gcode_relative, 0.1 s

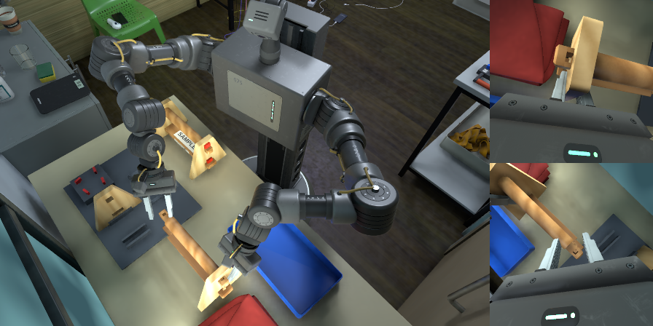R 605 17 996, 36 35 -86, 70 -71 0, 42. L 611 255 911, 49 -9 -87, -19 -98 -1, 18. Base. Camera 810 467 1880, -45 -34 -83, -60 80 0

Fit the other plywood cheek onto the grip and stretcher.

T1 G91 G1 X-1.5 Y-13.8 Z-0.8 A0.1 B0.0 C-3.9 S42.3
T2 G91 G1 X0.0 Y0.0 Z0.0 A0.0 B0.0 C0.0 S1.4
